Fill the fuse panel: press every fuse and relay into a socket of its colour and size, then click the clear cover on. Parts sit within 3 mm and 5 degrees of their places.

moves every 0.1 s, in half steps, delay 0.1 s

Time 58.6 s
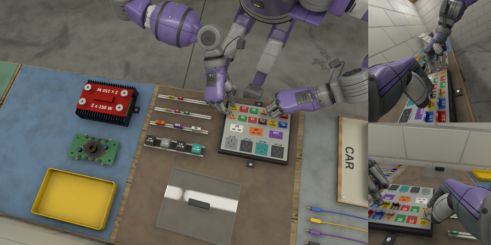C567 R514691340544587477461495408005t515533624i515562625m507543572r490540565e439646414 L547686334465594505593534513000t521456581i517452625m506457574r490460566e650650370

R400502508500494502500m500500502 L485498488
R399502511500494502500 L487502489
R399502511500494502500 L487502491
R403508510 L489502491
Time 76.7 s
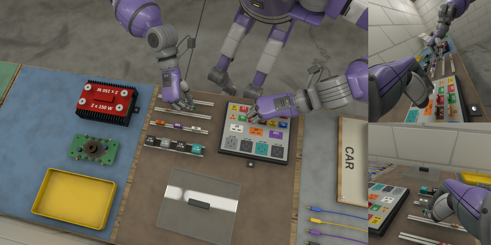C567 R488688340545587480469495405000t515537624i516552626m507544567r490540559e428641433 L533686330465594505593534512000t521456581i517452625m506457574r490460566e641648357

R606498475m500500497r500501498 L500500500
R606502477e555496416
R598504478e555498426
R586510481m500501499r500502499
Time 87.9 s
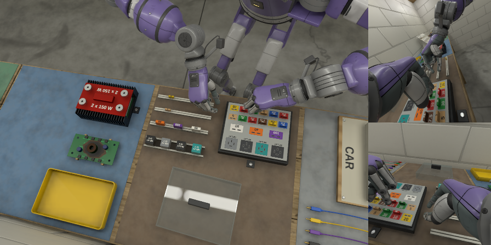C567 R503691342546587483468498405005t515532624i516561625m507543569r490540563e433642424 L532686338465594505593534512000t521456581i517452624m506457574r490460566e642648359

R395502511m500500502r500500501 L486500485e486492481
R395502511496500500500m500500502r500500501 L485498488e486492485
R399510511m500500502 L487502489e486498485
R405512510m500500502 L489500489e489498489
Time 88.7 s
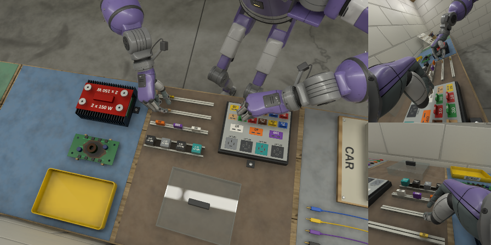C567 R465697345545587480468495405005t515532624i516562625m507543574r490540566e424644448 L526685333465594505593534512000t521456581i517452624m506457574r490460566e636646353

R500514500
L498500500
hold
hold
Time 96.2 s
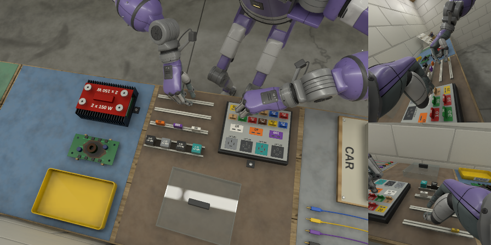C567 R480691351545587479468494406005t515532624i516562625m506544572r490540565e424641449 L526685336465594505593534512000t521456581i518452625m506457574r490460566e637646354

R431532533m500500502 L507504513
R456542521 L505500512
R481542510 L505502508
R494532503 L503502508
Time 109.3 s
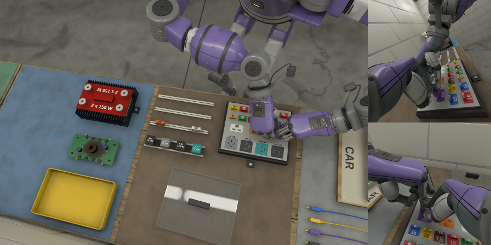C567 R548690317545588487470502405000t515535624i517554626m507545563r490544555e471647389 L553686317465594505593534512000t521456581i518452625m506457574r490460566e646649364

R500506500 L500514502
R500506500 L500514502
R500506500 L500518502i499500500
R500506498 L500520500
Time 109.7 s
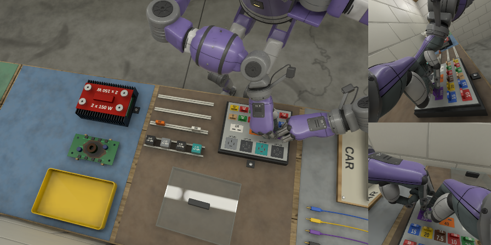C567 R548692317545588487470502405000t515536624i517555626m507545563r490544555e471648389 L553689317465593505593534512000t521456581i518452625m506457574r490460566e646649364

R500504498 L500522502
R500504498 L500526502
R500506498 L500530502
Rt503511497
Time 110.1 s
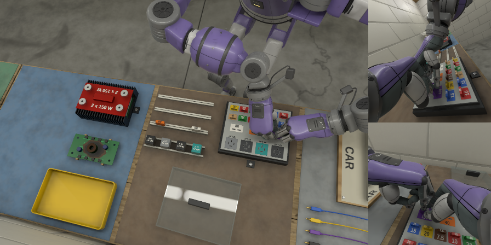C567 R548693317545588487470502405000t515536624i516555626m507545563r490544555e471648389 L553690317464593505593535513000t521456581i517452625m506457574r490460566e646649364

L500524502
hold
hold
R500500498t502505498i501495498 L500508500
Rt500499500i500499500 L500494500
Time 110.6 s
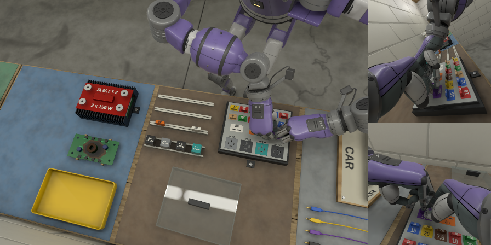C567 R548694317545588487470501405000t515536624i516555626m507545563r490544555e471649389 L553691317464593505593535512000t521456581i517451625m506457574r490460566e646649364

R500498498i500501500 L504480498
R498492500t500499500i500502500 L508470499
R488480503t501499500i500503500 L508476499
R472470505t500498500i499503500 L504486500
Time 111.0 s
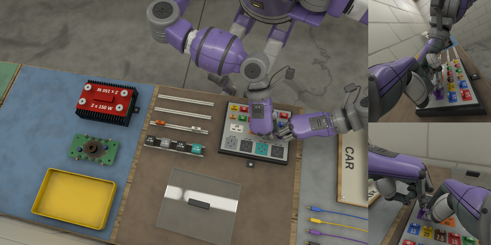C567 R548692317546588487470501405002t515533625i517556626m507545563r490544555e471648389 L554687317465594505593534512000t521456581i517452625m506457574r490460566e646649365

R439478510t500495500i499507500m500499504r500498504 L504490498
R409490516500498500500t500497500r500499505 L504490498
R393496519498498500500m500499508r500499505 L502488500
R391500519498498500500m500500505r500499505 L498486500
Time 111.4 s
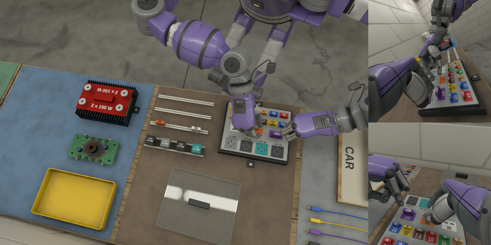C567 R530688320545588486470500405009t515530625i516563626m507544568r490542560e456646398 L555684316465594505593534512000t521456581i517452625m506457574r490460566e647649365

R391502519498498502500m500501504r500499505 L494488501
R391502519498498502500m500500502r500498504 L488490503
R391502519496496500500m500500502 L482494504
R387500520m500500502 L478496504
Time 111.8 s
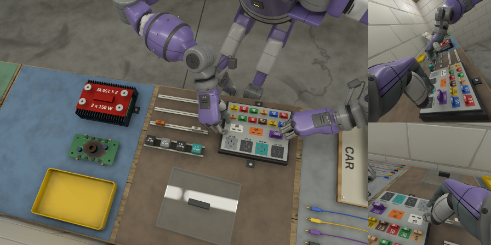C567 R509688324545588485471498404009t515529625i516564626m507544572r490540565e444646408 L553682317465594505593534512000t521456581i517452625m506457574r490460566e646648365

R390500522498498502500 L478500504
R391502519496498502500m499500502 L480500504
R391502519 L483500506
R387502520498498500500 L484500504
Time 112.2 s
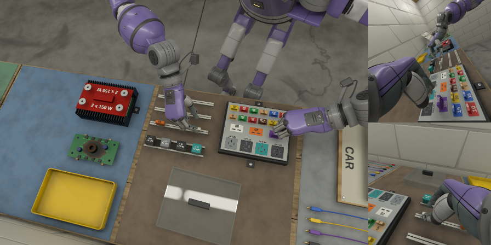C567 R482689328544588483473495404009t515530625i516564626m506544574r490540566e431648427 L548682318465594505593534512000t521456581i517452625m506457574r490460566e644648362

R391504519 L486502503
R397510517e483502544 L488502503
R423528512 L488500501
R455542509 L490500501
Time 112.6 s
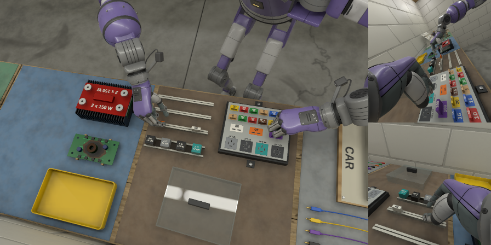C567 R463690332545588483474495404009t515530625i516564626m506544574r490540566e427649435 L546682318465594505593534512000t521456581i517452625m506457574r490460566e644648361

R480542504 L492500501
R494530501 L494500503
R500516500 L496500500
hold
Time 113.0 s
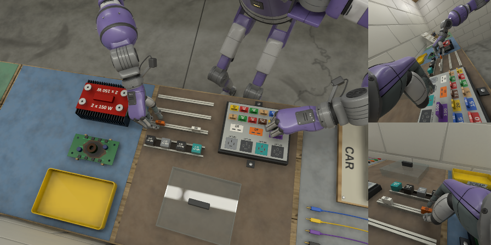C567 R459698333544588483474495404009t515530625i516564626m506544574r490540566e427653438 L544682319465594505593534512000t521456581i517452625m506457574r490460566e643648360

hold
hold
hold
R498498500
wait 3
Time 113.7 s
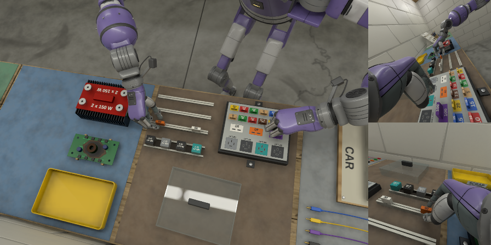C567 R458698333544588483474495404009t515530625i516564626m506544574r490540566e427653438 L544682319465594505593534512000t521456581i517452625m506457574r490460566e643648360

Rt500506500i500493500
hold
Rt500506500i500492500
Rt500506500i501493500
Rt500504499i501494499
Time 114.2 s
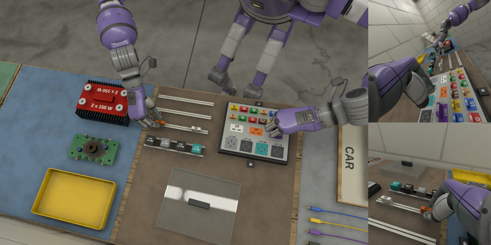C567 R458698333544588483474495404001t515535625i516558626m506544574r490540566e427653438 L544682319465594505593534512000t521456581i517452625m506457574r490460566e643648360

Rt500505498i501493497m500500499
Rt501509497i502489496m501500497r500501498
Rt501512496i502489496r500500497
R500494500m500500497r500500497
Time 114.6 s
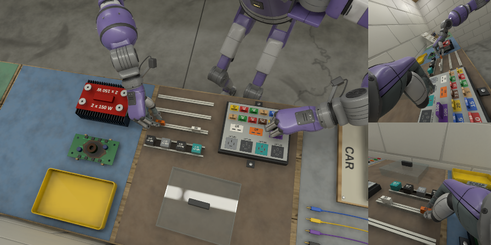C567 R458698333544588483474495404000t515536625i516555626m506544573r490540564e427653438 L544682319465594505593534512000t521456581i517452625m506457574r490460566e643648360

R500482500m500500497r500500497
R502460500t502510497m500500497r500500497
R506438499
R528432495m500500497r500501497
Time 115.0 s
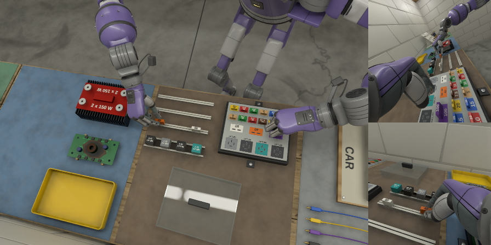C567 R459692333544588483474495404000t515536624i516555626m506544569r490540561e426650438 L544682319465594505593534512000t521456581i517452625m506457574r490460566e643648360

R561446490
R589466487e514472462
R601486483m500500497r500501498e519478454
R605498483e525484447
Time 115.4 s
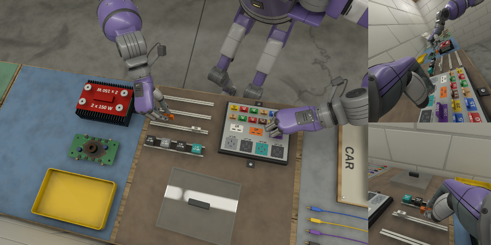C567 R470682331544588483474495404000t515536625i516555626m506544567r490541558e428645433 L544682319465594505593534512000t521456581i517452625m506457574r490460566e643648360

R607500483
R609500483m500501498r500501499
R607500483
R607500483
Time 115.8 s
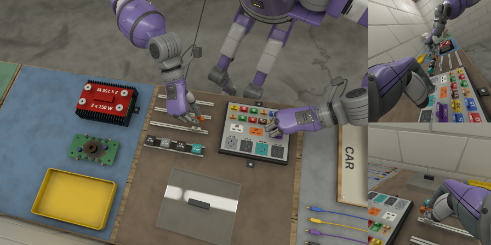C567 R494682327544588483474495404000t515536625i516555626m506544564r490542556e434643421 L544682319465594505593534512000t521456581i517452625m506457574r490460566e643647360

R611500482
R605502483
R607502483
R597510484e561498445
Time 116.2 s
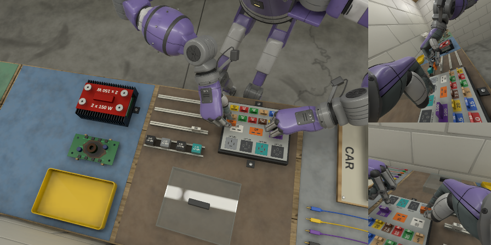C567 R517682324544588484474495404000t515536625i516555626m506545563r490543556e446643407 L544682319465594505593534512000t521456581i517452625m506457574r490460566e643647360

R577524488
R546532493498502500500
R520532498
R504524500
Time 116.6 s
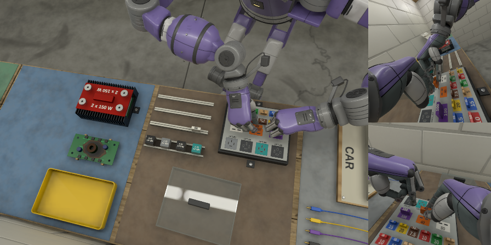C567 R534686321544588483474495404000t515536625i516555626m506545563r490543556e457644397 L544682319465594505593534512000t521456581i517452625m506457574r490460566e643648360

R500512500
hold
hold
R498500498506502497500 L485508506
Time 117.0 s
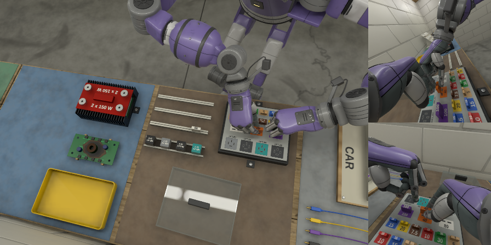C567 R534689321544588483473494404000t515536625i516555626m506545563r490543556e457646397 L544682319465594505593534512000t521456581i517452625m506457574r490460566e643648360

R496500498510502495500 L471516509
R496504498508502495500 L473520507
R498506500 L482520504
R500506500 L490518503
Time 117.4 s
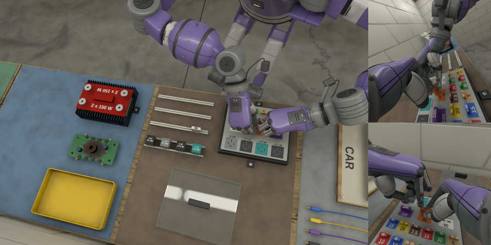C567 R534690321546588486472499404000t515536625i516555626m506545563r490543556e457646397 L540684320465594505593534512000t521456581i517452625m506457574r490460566e641648358

R500506500 L496514500
R500506500 L498514500
R500506500 L500514500
R500506500 L500514502
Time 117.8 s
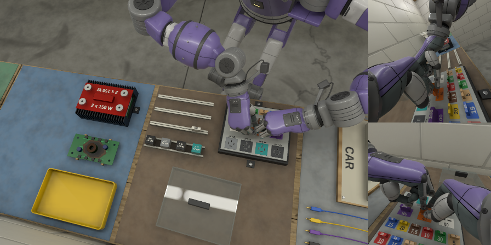C567 R534691321546588486472500404000t515536625i516555626m506545563r490543556e457647397 L538688320465594505593534513000t521456581i517452625m506457574r490460566e640648357

R500506500 L500518502
R500506498 L500522502
R500504498 L500524502
R500504500 L500528502
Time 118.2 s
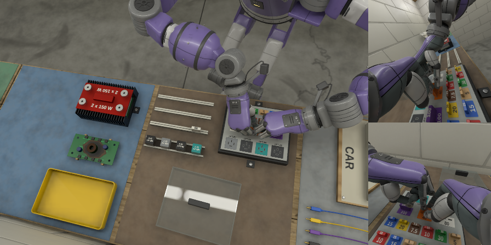C567 R534693321546588486472500404000t515536625i516555626m506545563r490543556e457648397 L538690320464593504593535513000t521456581i517452624m506457574r490460566e640648357

R500506498 L500530502
L500524502
Li500499500
L500524502
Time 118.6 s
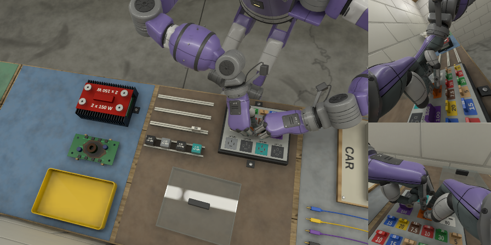C567 R534694321546588486472500404000t515536624i516555626m506545563r490543556e457649396 L538691320464593504593535513000t521456581i517452624m506457574r490460566e640649357

hold
Rt502508497i501492497 L500520502i500498501
Rt500503499i500497499 L500508502
Rt500499500i500501500 L500494500i499497501
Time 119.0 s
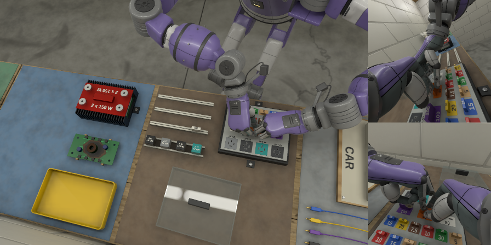C567 R534694321546588486472500404000t515536624i516555626m506545563r490543556e457649396 L538691320464593504593535513000t521456581i517452624m506457574r490460566e640649357

Rt500499500 L504482500i500499500
R498494500t500499500i500502500 L508472497
R490480501t501498500i500503500 L508474499i500501500
R478470502t500495500i499507500m500500502r500499502 L506482499
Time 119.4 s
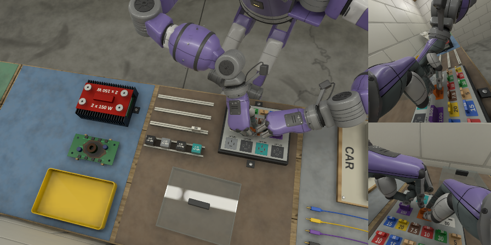C567 R533692321546588486472500404003t515533625i516557626m506545563r490543556e457648397 L539687320465594505593534512000t521456580i518454624m506457574r490460566e641648357

R450478507t500495500i499507500m500501504r500499505 L504484498
R423490510498498502500t500498500m500500505r500499505 L502482498
R405496512m500498507r500499506 L492484503
R401500514496498502500m500498506r500499505 L482486504
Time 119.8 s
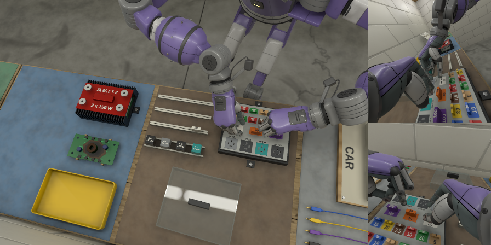C567 R521688322545588485473498404010t515529625i515564626m507545567r490542561e450646402 L540683320465594505593534513000t521456581i517452624m506457574r490460566e641648358

R403502514496498502500m500500502r500499504 L474492505
R403504512496498502500m500500502 L472496505
R405508512m500500502 L475500507
R413516511e467502550 L477502506
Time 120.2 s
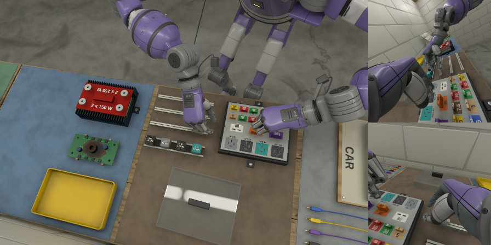C567 R497689325544588483474495404009t515530625i515565626m507544572r490540566e436647417 L534682321465594505593534512000t521456581i517452625m506457574r490460566e638647354

R438532506m500500502 L479502506
R468542503 L482500504
R488540501 L486500501
R496526500 L490500501
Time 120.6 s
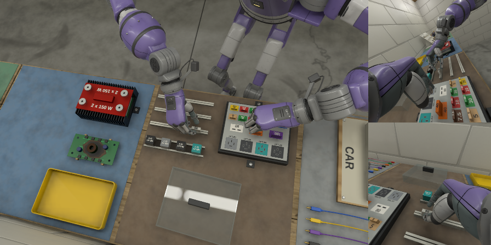C567 R488696326544588484474495404009t515530625i515565626m507543574r490540566e433650422 L530682322465594505593534512000t521456581i517452625m506457574r490460566e636647352

hold
R502504500
L500500500
hold
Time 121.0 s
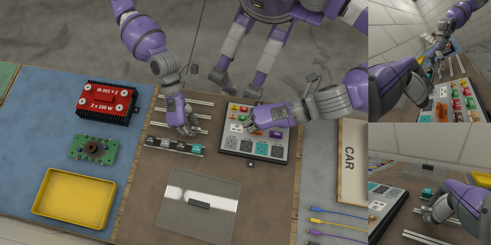C567 R488698326544588483474495404009t515530625i515565626m507544574r490540566e434651422 L529682322465594505593534512000t521456581i517452625m506457574r490460566e635647352

Rt500504500i500495500
Rt500506500i501493500
Rt500506500i501492500
Rt500506500i501492500
Rt500505499i501493499
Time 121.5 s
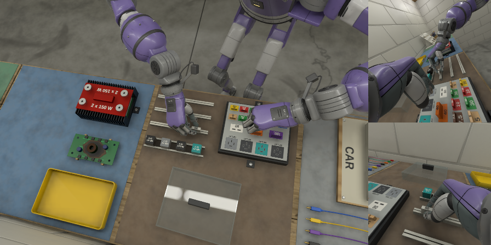C567 R488698326544588483474495404001t515535625i516558626m507544574r490540566e434651422 L529682322465594505593534512000t521456581i517452625m506457574r490460566e635647352

Rt500503499
R500500500t500507497i501491496m500500498r500500499
Rt501512496i502489495m500500497r500500497
R500498500m500500497
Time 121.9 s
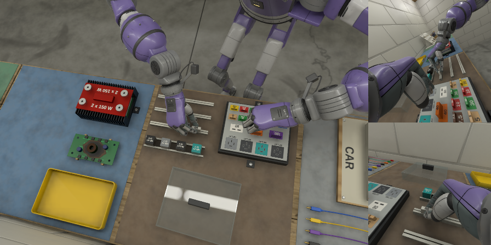C567 R488698326544588483474495404000t515535625i516555626m507544574r490540565e434651422 L529682322465594505593534512000t521456581i517452625m506457574r490460566e635647352

R500486500m500500497r500500497
R500470500t501510497m500500497r500500497
R504446500m500500497
R516430498m500500497r500500497
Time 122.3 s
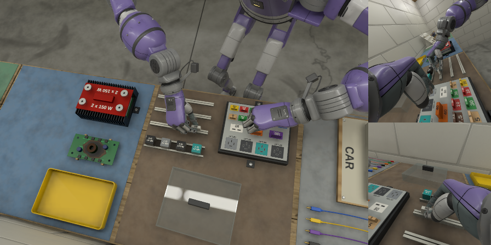C567 R488695326544588483474495404000t515536624i517555626m507544570r490540561e433649422 L529682322465594505593534512000t521456581i517452625m506457574r490460566e635647352

R550440497
R584456495500502500500t502511497i501490497m500500497r500501497e530468457
R604482493
R608496493m500500497r500501498 L500500500
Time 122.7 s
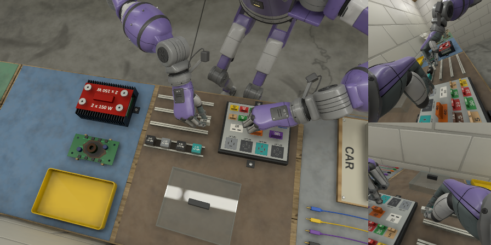C567 R498683325544588483473495404000t515536624i517555626m507544566r490541558e437643417 L529682322465594505593534512000t521456581i517452625m506457574r490460566e635647352

R594516494
R572530496
R538534498i502489496m500501499r500502499
R512532499
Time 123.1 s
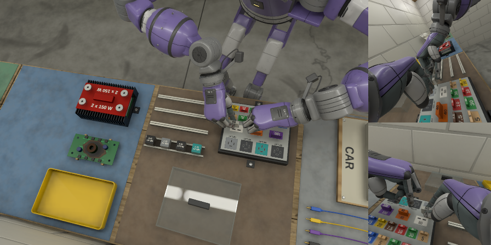C567 R519686324544588483473495404000t515537625i516556626m507544564r490542556e447645405 L529682322465594505593534512000t521456581i517452625m506457574r490460566e635647352

R500520500
hold
hold
R498502498506504497500 L484508504
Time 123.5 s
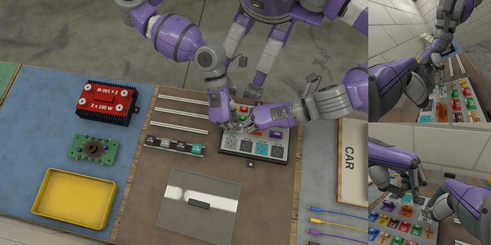C567 R520690324544588483473495404000t515536625i517555626m507545563r490544555e447646405 L529682322465594505593534512000t521456581i517452625m506457574r490460566e635647352

R498502498512508497500 L469516507
R498504498510506497500 L471520507
R500506498 L483520506
R500506500 L492518503
